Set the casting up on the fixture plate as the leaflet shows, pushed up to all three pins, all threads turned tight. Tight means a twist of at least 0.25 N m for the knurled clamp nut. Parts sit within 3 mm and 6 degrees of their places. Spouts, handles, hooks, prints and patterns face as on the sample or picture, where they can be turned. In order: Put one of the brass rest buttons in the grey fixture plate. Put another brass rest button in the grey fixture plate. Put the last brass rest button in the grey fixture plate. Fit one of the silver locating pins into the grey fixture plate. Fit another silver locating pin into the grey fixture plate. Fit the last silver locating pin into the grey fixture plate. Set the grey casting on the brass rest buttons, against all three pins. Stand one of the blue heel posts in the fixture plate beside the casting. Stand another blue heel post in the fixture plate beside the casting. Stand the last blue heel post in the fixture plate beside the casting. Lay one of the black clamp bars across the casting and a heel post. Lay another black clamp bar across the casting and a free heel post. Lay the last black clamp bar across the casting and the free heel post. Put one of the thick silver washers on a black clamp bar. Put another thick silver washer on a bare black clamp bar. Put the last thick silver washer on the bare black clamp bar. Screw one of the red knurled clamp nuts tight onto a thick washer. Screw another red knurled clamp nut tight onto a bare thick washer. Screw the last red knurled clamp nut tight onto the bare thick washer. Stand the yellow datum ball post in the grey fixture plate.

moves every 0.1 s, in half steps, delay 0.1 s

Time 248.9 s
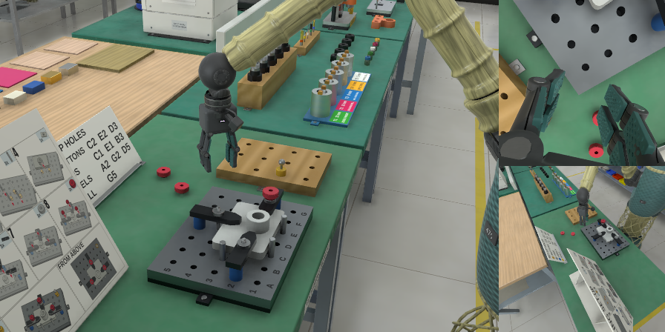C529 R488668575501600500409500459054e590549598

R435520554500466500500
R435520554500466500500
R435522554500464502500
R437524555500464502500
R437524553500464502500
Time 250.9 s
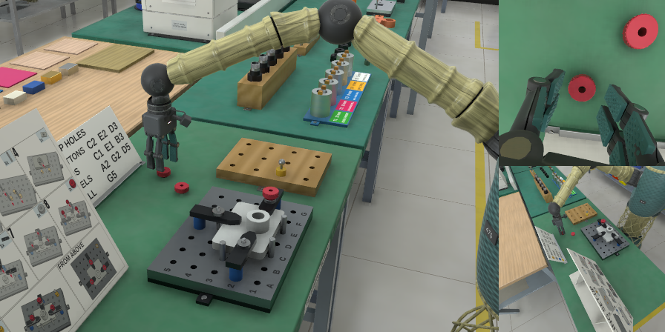C529 R450687608500600500454500411054e563590615

R502514498
R502524500
R500530500
R500526498
R500518498
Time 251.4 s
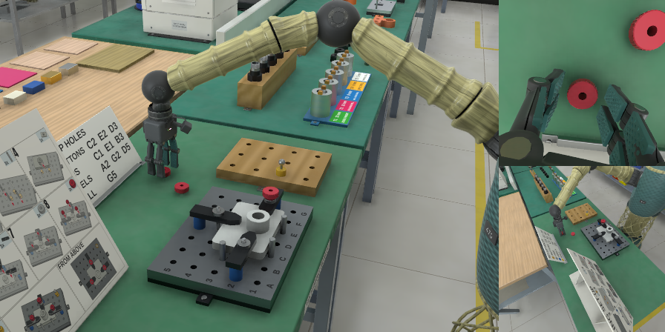C529 R450692608500600500454500411054e562592615

R502510498
hold
hold
R500498498500500500475
hold
hold
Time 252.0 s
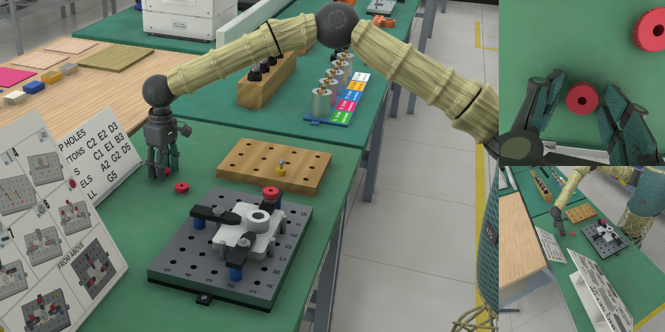C529 R450694608500600500454500411054e562593615

hold
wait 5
R500496498
R503492496
R506484489
R514478478500498500500
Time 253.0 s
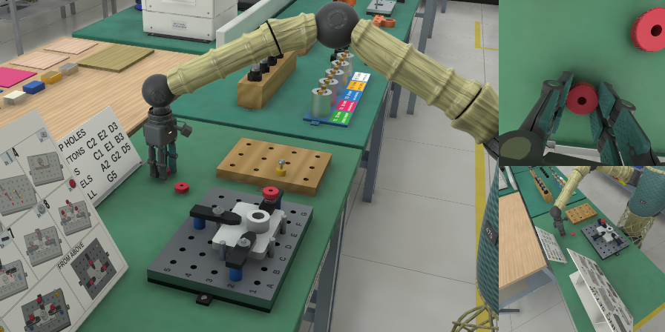C529 R450694607500600500454500411033e562593615

R520470463500490500500
R528464450500482500500e520464501
R534462437500472500500
R537464431500466500500
R540466427498462498500
